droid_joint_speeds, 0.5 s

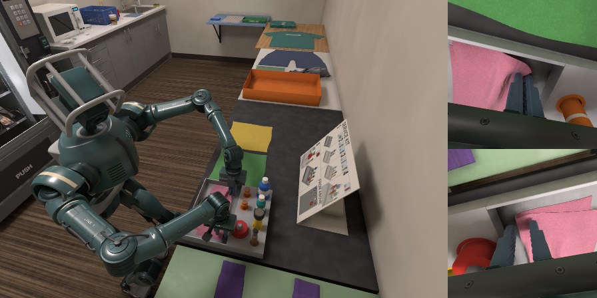R joints 90 25 -96 80 -85 78 -36, 527 -84 31, 0 12 -99, -100 0 0, 21. L joints 104 27 -119 84 -69 65 -40, 520 122 25, -1 -11 -99, 100 1 -1, 2. Torso joints 295. Base. Camera 678 -567 863, -21 74 -64, 97 26 -2

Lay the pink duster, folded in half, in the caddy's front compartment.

[0.08, 0.02, 0.04, 0.04, 0.05, 0.09, 0.02, 0.81, 0.00, 0.00, 0.00, 0.00, 0.00, 0.00, 0.00, 0.98, 0.000, 0.000, 0.000, 0.000]
